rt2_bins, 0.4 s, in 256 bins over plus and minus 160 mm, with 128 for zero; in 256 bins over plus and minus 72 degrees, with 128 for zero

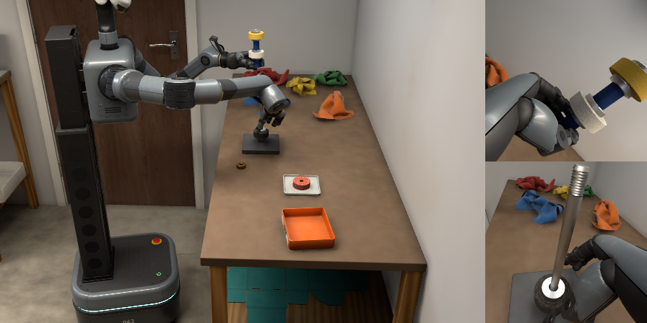R 594 -177 91, -29 31 -91, 70 71 2, 82, tips 17 -3 124, 28 94 127, 6 96 124, -13 40 67. L 587 -20 288, 31 -95 0, -95 -31 0, 17, tips 17 -31 123, 25 -65 124, 6 -65 124, -14 -43 56. Camera 188 -1934 934, 16 86 -48, 98 -18 0

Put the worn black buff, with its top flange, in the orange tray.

0 122 134 113 128 128 128 59 127 134 128 128 131 128 128 123 128 128 128 128 128 128 128 128 128 128 248 128 128 128 128 128 128 128 128 128 128 128 128
